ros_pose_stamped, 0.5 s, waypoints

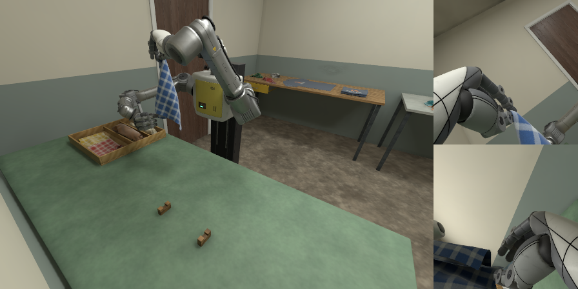R 617 89 1087, -25 92 30, 97 26 0, 22, tips 15 31 134, 24 70 135, 6 69 136, -11 70 131. L 588 123 1326, -24 -73 -64, 21 60 -77, 0, tips 19 -52 131, 27 -61 136, 6 -51 132, -11 -53 131. Base. Camera 1113 754 1410, -72 -49 -50, -58 81 3
right_pose: {position: {x: 0.6173, y: 0.0890, z: 1.0874}, orientation: {x: -0.360, y: -0.470, z: -0.491, w: 0.639}}
right_gripper: {position: 0.0218}
right_thumb: {thumb_x: 0.0154, thumb_y: 0.0314, thumb_z: 0.1345}
right_index: {index_x: 0.0245, index_y: 0.0695, index_z: 0.1355}
right_middle: {middle_x: 0.0064, middle_y: 0.0692, middle_z: 0.1357}
right_ring: {ring_x: -0.0110, ring_y: 0.0702, ring_z: 0.1314}
left_pose: {position: {x: 0.5877, y: 0.1232, z: 1.3263}, orientation: {x: -0.147, y: -0.893, z: 0.420, w: 0.064}}
left_gripper: {position: 0.0000}
left_thumb: {thumb_x: 0.0190, thumb_y: -0.0516, thumb_z: 0.1313}
left_index: {index_x: 0.0269, index_y: -0.0609, index_z: 0.1362}
left_middle: {middle_x: 0.0055, middle_y: -0.0514, middle_z: 0.1316}
left_ring: {ring_x: -0.0114, ring_y: -0.0530, ring_z: 0.1312}
base: {forward: 0.0000, left: 0.0000, turn_left: 0.000}

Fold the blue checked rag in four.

right_pose: {position: {x: 0.6099, y: 0.1108, z: 1.0943}, orientation: {x: -0.360, y: -0.471, z: -0.491, w: 0.639}}
right_thumb: {thumb_x: 0.0158, thumb_y: 0.0313, thumb_z: 0.1337}
right_index: {index_x: 0.0247, index_y: 0.0694, index_z: 0.1349}
right_middle: {middle_x: 0.0067, middle_y: 0.0694, middle_z: 0.1349}
right_ring: {ring_x: -0.0111, ring_y: 0.0708, ring_z: 0.1314}
left_pose: {position: {x: 0.5873, y: 0.1230, z: 1.3264}, orientation: {x: -0.147, y: -0.893, z: 0.420, w: 0.064}}
left_thumb: {thumb_x: 0.0210, thumb_y: -0.0727, thumb_z: 0.1202}
left_index: {index_x: 0.0215, index_y: -0.0414, index_z: 0.1280}
left_middle: {middle_x: 0.0055, middle_y: -0.0500, middle_z: 0.1308}
base: {forward: 0.0000, left: -0.0006, turn_left: 0.000}
